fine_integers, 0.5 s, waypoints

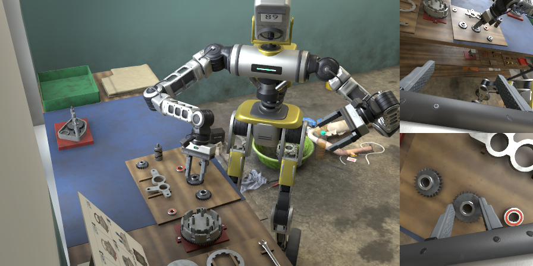R 495 -170 889, 33 -6 -94, -16 -99 0, 45. L 397 256 1070, 24 -78 -57, -91 -39 16, 110. Base. Camera 1705 242 1864, -81 -26 -53, -30 95 -2
49548,-17022,88904,30565,-2505,5335,4461,39717,25609,107031,20091,-12020,9047,11000,0,0,0

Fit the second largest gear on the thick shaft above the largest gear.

49552,-17038,88663,30599,-2525,5444,461,39710,25615,107035,20090,-12022,9049,11000,0,-1,1
